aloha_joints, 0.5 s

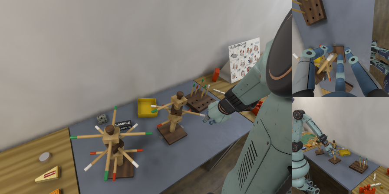R joints 53 3 134 42 23 130, 269 -301 203, 33 -18 -93, -72 59 -37, 29, tips 0 -31 146, 14 13 156, -15 8 156. Torso joints 273. Base. Head -29 42. Camera 46 170 730, 65 -35 -67, -48 -88 0
[0.925, 0.051, 2.338, 0.730, 0.398, 2.276, 0.20, 0.000, -0.031, 0.146, 0.014, 0.013, 0.156, -0.015, 0.008, 0.156, 0.273, 0.000, 0.000, 0.000, -0.499, 0.738]

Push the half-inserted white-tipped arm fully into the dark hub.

[0.885, 0.033, 2.394, 0.786, 0.353, 2.348, 0.20, 0.000, -0.030, 0.146, 0.014, 0.013, 0.156, -0.015, 0.008, 0.156, 0.273, 0.000, 0.000, 0.000, -0.496, 0.738]
